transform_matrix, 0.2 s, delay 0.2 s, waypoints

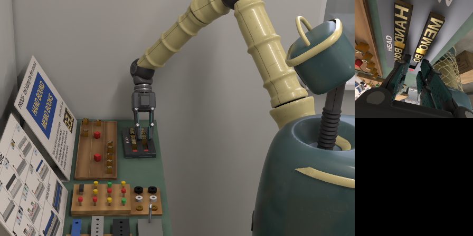R 603 -453 48, -19 54 -82, -94 -33 0, 24. Base. Camera 214 1326 997, 14 -89 -43, -98 -18 5
matrix: 0.271 -0.944 -0.190 0.603 -0.772 -0.331 0.542 -0.453 -0.574 0.000 -0.819 0.048; gripper: 0.024
base: 0.000 0.000 0.000

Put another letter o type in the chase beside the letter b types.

matrix: 0.271 -0.944 -0.190 0.603 -0.773 -0.331 0.542 -0.453 -0.574 0.000 -0.819 0.054; gripper: 0.023
base: 0.000 0.000 0.001
